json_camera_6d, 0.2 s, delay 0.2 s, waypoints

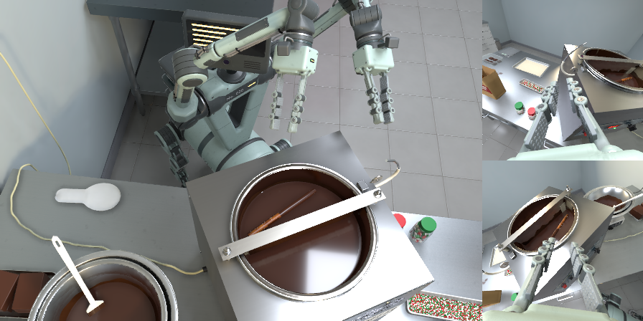R 94 -84 937, -16 98 11, -79 -19 58, 33. L 330 -106 999, 12 98 -15, -88 4 -47, 19. Camera 2200, 1 -52 -85
{"right": {"position": [0.094, -0.084, 0.937], "rotation": [-0.594, -0.006, -0.804, -0.789, -0.191, 0.584], "gripper": 0.033}, "left": {"position": [0.330, -0.106, 0.999], "rotation": [0.451, -0.190, -0.872, -0.884, 0.036, -0.465], "gripper": 0.019}}

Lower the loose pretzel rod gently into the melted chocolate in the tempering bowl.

{"done": true}
